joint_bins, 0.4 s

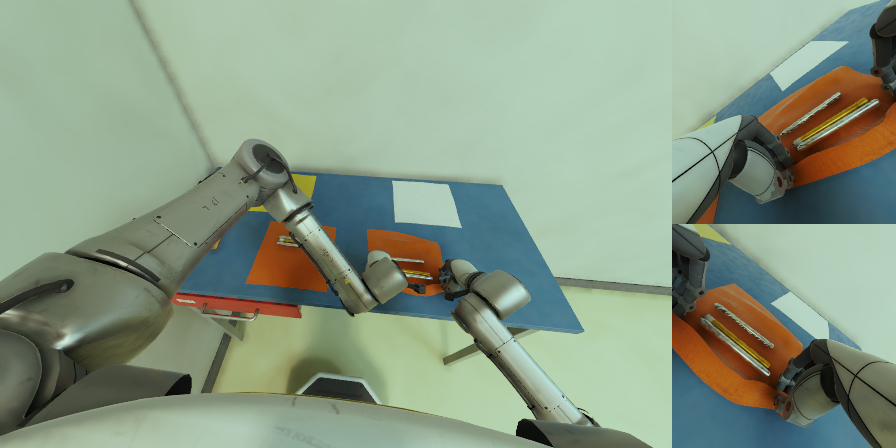R joints -6 37 -26 130 6 -75 41, 460 -293 147, 1 -1 -100, 100 1 1, 0, tips 18 46 131, 24 61 134, 6 63 134, -11 61 131. L joints 81 13 -116 114 31 -82 139, 465 -92 147, 0 -1 -100, -100 -1 0, 0, tips 18 -45 131, 25 -61 134, 6 -62 134, -11 -61 132. Torso joints 850. Base. Head 6 50. Camera 131 6 796, 64 7 -77, 11 -99 0

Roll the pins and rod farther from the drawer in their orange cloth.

128 128 128 128 128 128 128 14 128 121 131 128 131 130 128 129 129 128 125 128 128 128 128 128 128 128 128 18 128 135 130 128 125 129 128 127 129 128 129 128 128 128 128 128 128 128
